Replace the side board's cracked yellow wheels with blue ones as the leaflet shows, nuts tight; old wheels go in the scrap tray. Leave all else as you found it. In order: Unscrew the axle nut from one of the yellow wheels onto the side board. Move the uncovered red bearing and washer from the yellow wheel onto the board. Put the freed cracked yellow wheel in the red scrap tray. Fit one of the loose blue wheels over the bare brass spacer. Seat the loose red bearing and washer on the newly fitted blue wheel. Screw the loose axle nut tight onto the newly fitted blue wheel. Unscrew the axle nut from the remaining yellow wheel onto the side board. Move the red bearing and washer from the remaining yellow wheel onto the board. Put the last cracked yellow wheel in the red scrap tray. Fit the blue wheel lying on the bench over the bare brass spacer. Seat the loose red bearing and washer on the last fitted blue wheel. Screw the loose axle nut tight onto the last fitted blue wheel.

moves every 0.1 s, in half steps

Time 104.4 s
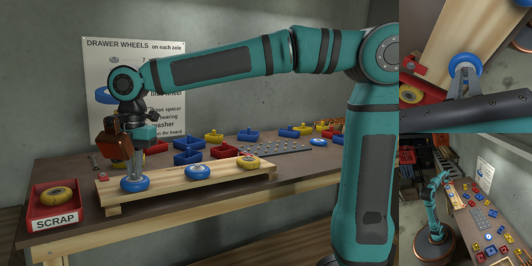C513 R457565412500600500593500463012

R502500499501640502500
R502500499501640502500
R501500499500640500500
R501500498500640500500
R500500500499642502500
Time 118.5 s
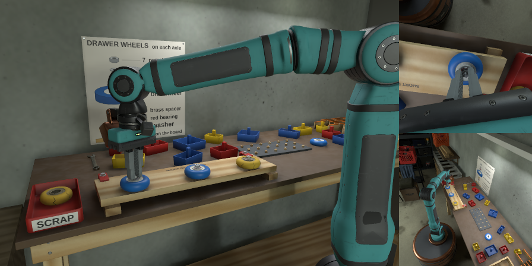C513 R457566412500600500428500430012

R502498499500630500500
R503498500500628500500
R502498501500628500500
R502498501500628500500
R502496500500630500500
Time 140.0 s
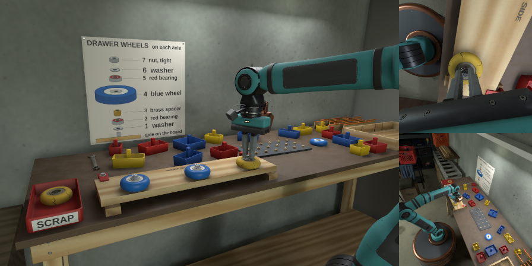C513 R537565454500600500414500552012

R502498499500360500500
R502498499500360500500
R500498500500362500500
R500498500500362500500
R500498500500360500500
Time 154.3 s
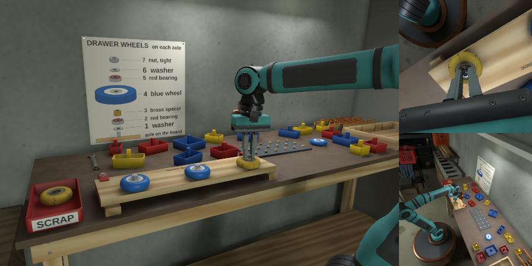C513 R537564454500600500404500474012

R501496498500370500500
R501496498500370500500
R501496498500370500500
R500496500500370500500
R499496498500370500500
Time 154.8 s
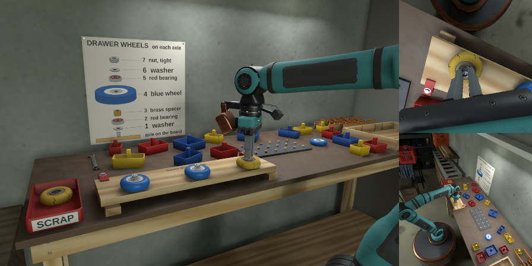C513 R537564454500600500466500406012

R499496498500370500500
R500496498500368500500
R500496498498368500500
R500496498498368500500
R501496498500370500500
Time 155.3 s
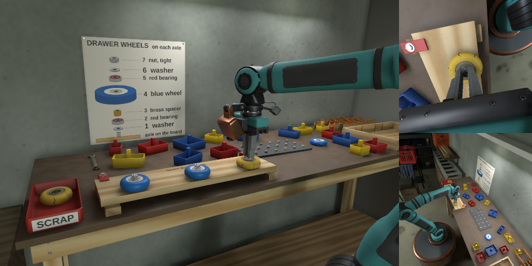C513 R537564454500600500559500419012

R500496497500374500500
R500494497500396500500
R501494497500424500500
R501494497500458500500
hold
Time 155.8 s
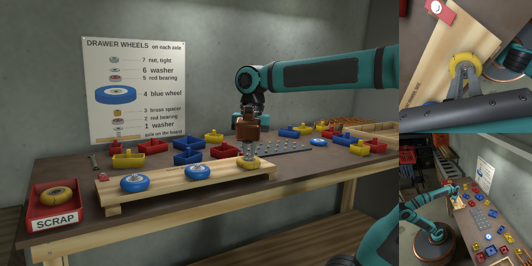C513 R537564454500600501597500476012

R500498500
hold
hold
hold
R495490497
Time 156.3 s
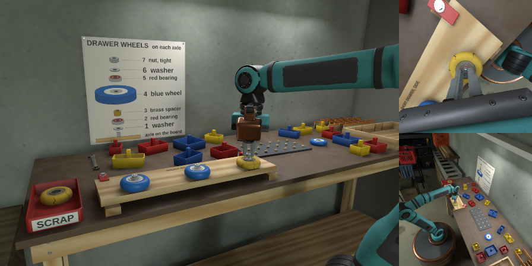C513 R537564454500600500598500478012

R486482493
R457480483
R431486475
R411506469498498500500
R411526469
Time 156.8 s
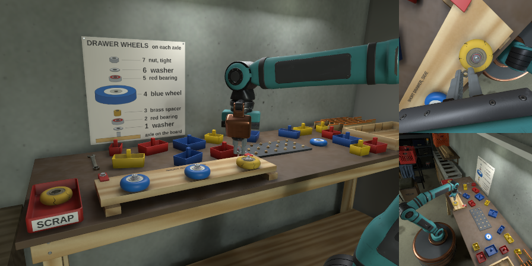C513 R527561450500600501598500478012

R433546476
R460554484
R484550493
R495538497
R502522498
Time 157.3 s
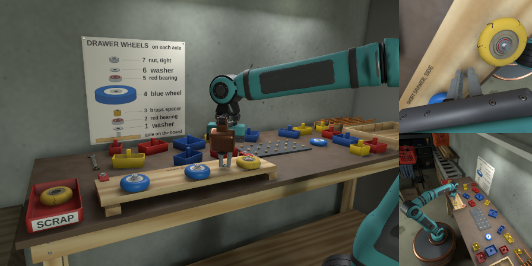C513 R518571447500600500598500479012

hold
hold
hold
R502500500500500500512
hold
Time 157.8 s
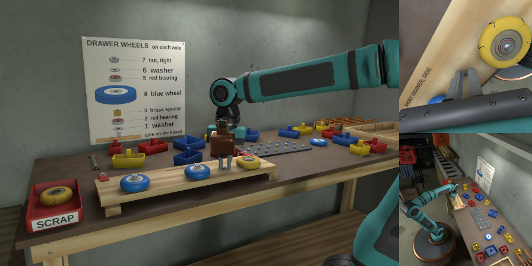C513 R518573447500600500598500479023

hold
hold
R500498498
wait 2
R502486498
R504472499500500500540
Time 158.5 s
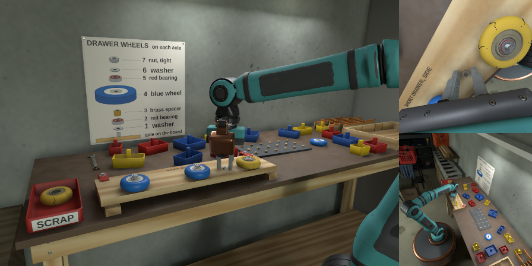C513 R518572447500600500598500479024

R506456501500500500540
R513448503500500500540
R537452510500500500536
R563462519
R583476525
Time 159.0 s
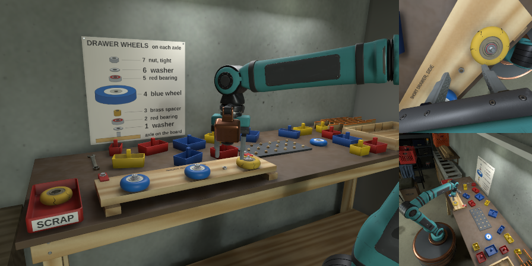C513 R523563449500600499598500479064

R586488526
R570496522
R550500516
R528500508
R513502503
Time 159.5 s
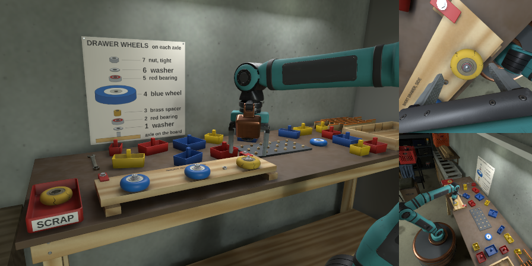C513 R536562453499600499598500479092

R504508501
R502518500
R502530500
R502540500
R500540498
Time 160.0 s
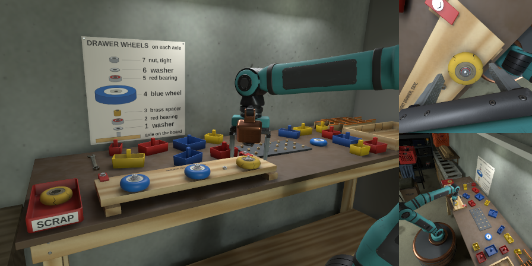C513 R537567454500600500598500479092

R500532498
R500518498
hold
hold
R502498500502500500460
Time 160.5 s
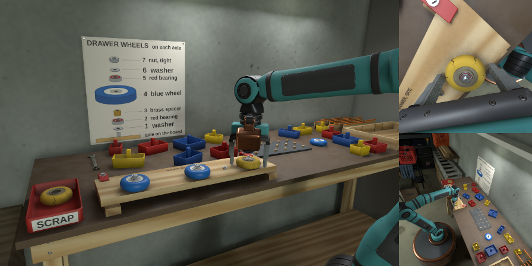C513 R537571454500600500598500479092

R502498500502500500460
R502498500500500500460
R500498498500500500460
R500498498500500500490
R500498498500500500490
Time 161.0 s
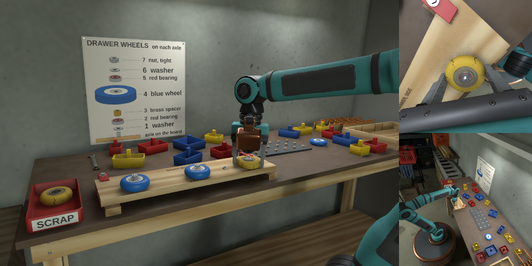C513 R537571454500600500598500479074

R502498500500500500490
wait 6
R500494498
R500490498
R500486498
R500480498
R500476498
R500476500
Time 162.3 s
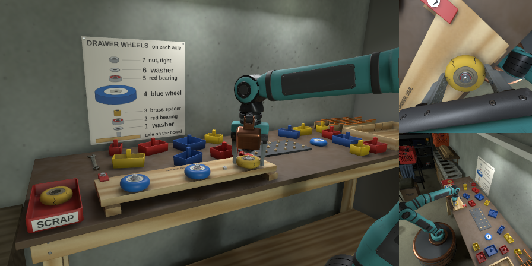C513 R537570454500600500598500479074

hold
hold
R502492498
R502500498
R502506498
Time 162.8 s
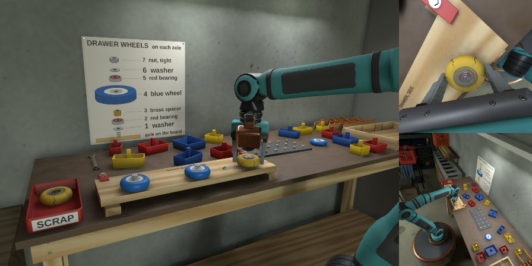C513 R537569454500600500598500479074

R502512498
R500512500
hold
hold
hold
R502500498500500500510
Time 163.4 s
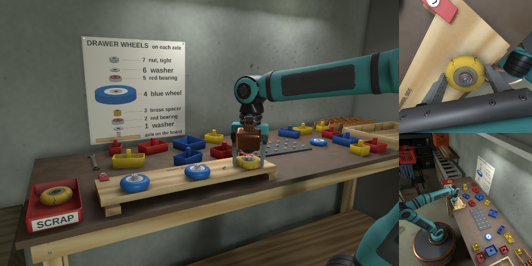C513 R537571454500600500598500479074

hold
hold
R500498500
R500492500
R500480500
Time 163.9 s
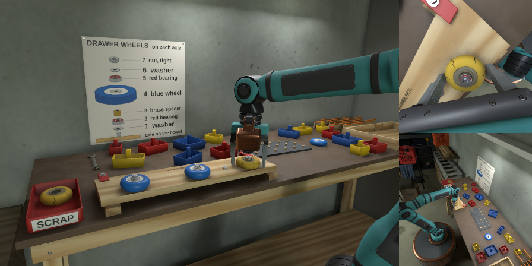C513 R537571454500600500598500479084

R500470500
R502464500
R502468500
hold
hold
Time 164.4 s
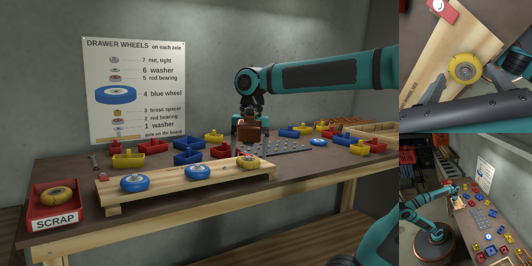C513 R537565454500600500598500479084

hold
R500498498500500500460
R500498498500500500460
R500498498500500500460
R502498500500500500478
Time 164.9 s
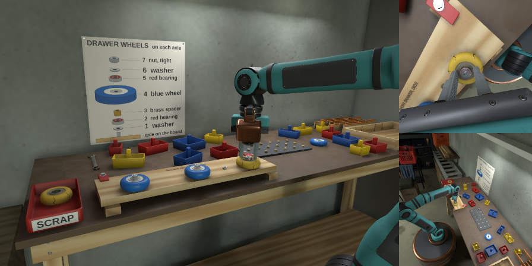C513 R537565454500600500598500479028

hold
hold
R500500498
R500504498
R500506498
hold
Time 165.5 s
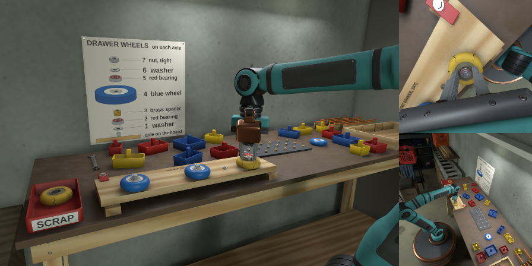C513 R537566454500600500598500479028

hold
hold
R502498500500500500472
hold
hold
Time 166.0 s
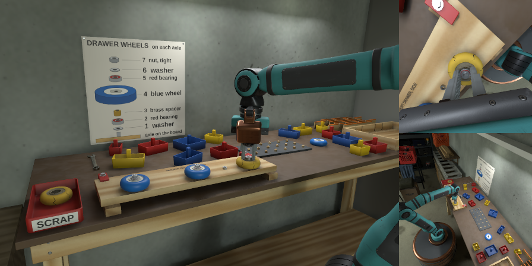C513 R537566454500600500598500479020

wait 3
R500496500500534502500
R500494500500568502500
R500492500500604500500
R500490500500624500500
R500488500500636500500
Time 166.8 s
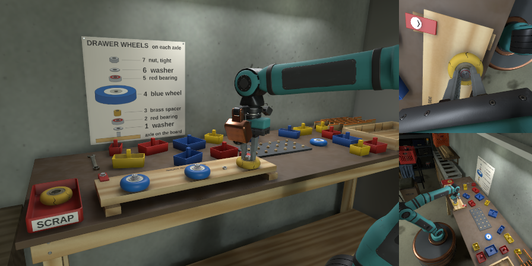C513 R537566454500600499575499434020

R502488499503642500500
R500488500502642501500
R501486498502642501500
R500486498500642500500
R500486498502642500500
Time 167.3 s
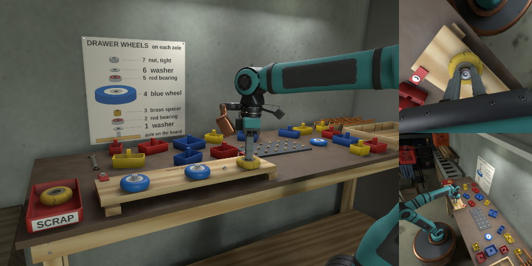C513 R537565454500600500481500402020

R500486500500642500500
R500484500500638500500
R502478499500620500500
R501474499503594500500
R501476498503556499500
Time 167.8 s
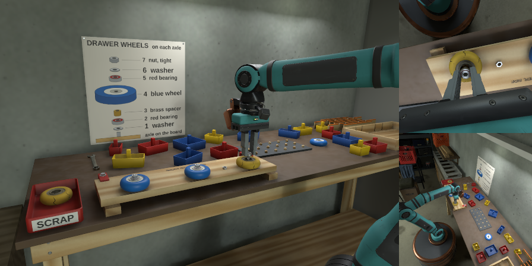C513 R537562454500600500410500457020

hold
R501496498500508500500
hold
hold
hold
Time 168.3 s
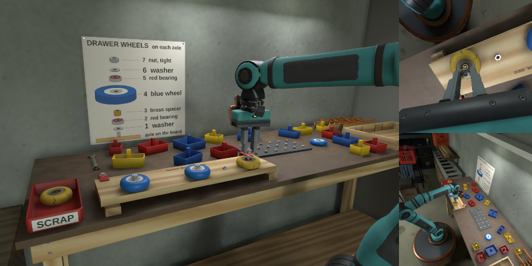C513 R537561454500600500405500468020

R489494502
R472488507
R442488516
R416494522
R408518524
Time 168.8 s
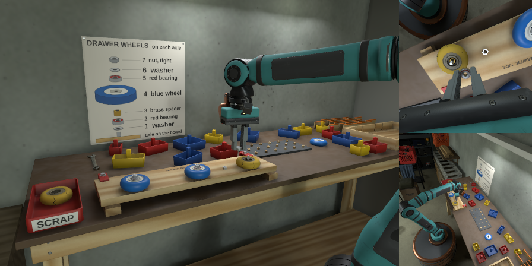C513 R527559457500600500405500468020

R417540520
R445556513
R470558507
R491548501
R498536499
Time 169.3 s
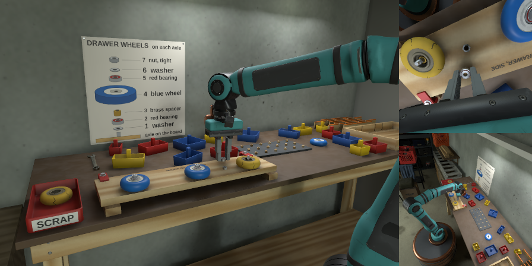C513 R517570459500600500405500468020

R501522498
hold
hold
hold
R503500499500500500511
hold
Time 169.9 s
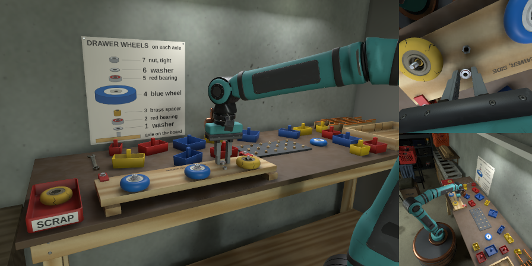C513 R517572459500600500405500468032

hold
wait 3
R501484498
R501472498500500500540
R505454497500500500540
R514448496500500500540
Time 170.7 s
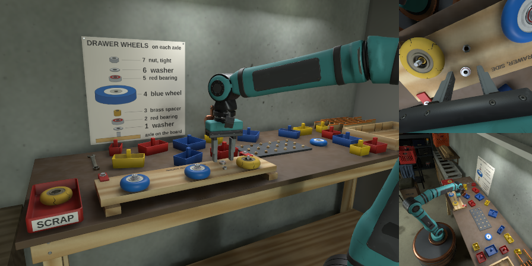C513 R517569459500600500405500468057

R540452488500500500535
R566462480
R587476475
R589488475
R572498480
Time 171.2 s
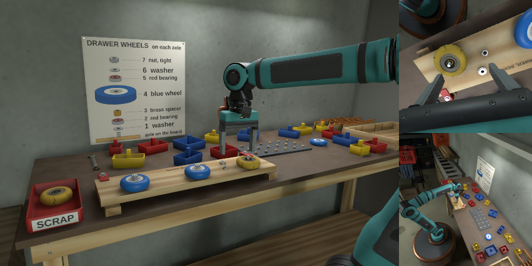C513 R530562456500600500405500468092

R551500486
R529500491
hold
R505508497
R501516498
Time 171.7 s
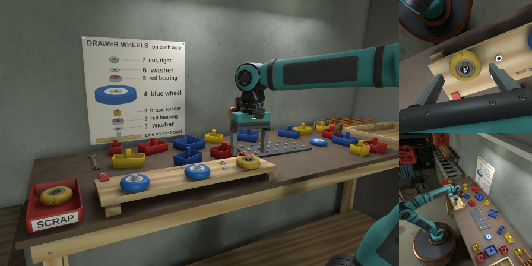C513 R537562454500600500405500468092

R500532500
R500540500
R501540498
R501532498
R501518498
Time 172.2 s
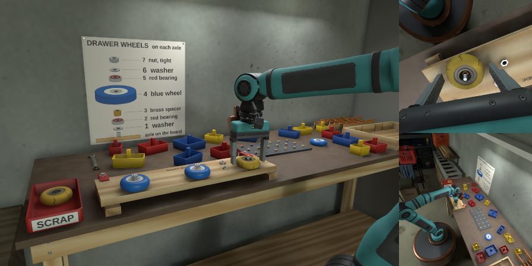C513 R537570454500600500405500468092

hold
hold
R500498500500500500460
R500498500500500500460
R501498498500500500460
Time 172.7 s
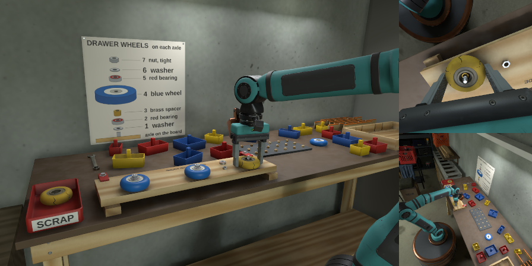C513 R537571454500600500405500468074

R501498498500500500490
R503498499500500500490
R502498501500500500490
hold
R501498498
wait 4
R500484500
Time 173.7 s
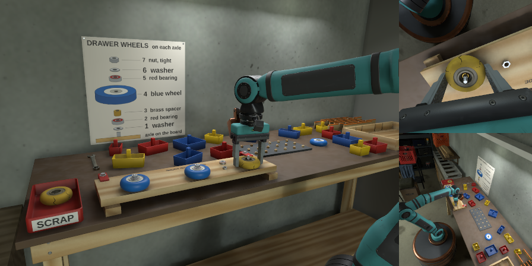C513 R537571454500600500405500468074

R500468500
R501440498
R495422496
R475414485
R450422473
